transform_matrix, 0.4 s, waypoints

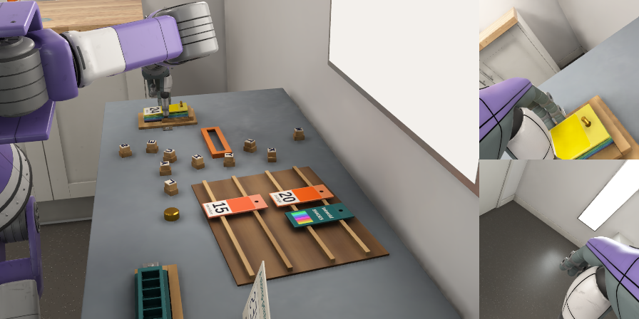R 355 -9 281, 0 0 -100, 100 0 0, 96, tips 15 -12 123, 21 106 124, 4 106 125, -13 107 122. L -461 425 34, -1 2 -100, 100 -1 -1, 46, tips 15 -15 124, 24 -76 125, 6 -77 125, -10 -42 58. Base. Camera 904 380 532, -89 15 -43, 18 98 -3
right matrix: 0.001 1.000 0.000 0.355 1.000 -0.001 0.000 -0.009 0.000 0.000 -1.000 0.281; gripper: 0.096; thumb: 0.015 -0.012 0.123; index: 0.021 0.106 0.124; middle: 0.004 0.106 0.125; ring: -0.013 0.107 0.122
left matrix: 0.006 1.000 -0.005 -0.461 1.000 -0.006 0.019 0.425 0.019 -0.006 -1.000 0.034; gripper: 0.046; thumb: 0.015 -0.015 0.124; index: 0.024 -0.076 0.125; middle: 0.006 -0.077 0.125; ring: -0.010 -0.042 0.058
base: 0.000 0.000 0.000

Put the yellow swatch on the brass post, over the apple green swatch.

left matrix: 0.007 1.000 -0.005 -0.461 1.000 -0.006 0.019 0.424 0.019 -0.005 -1.000 0.035; thumb: 0.014 -0.014 0.124; ring: -0.010 -0.041 0.058
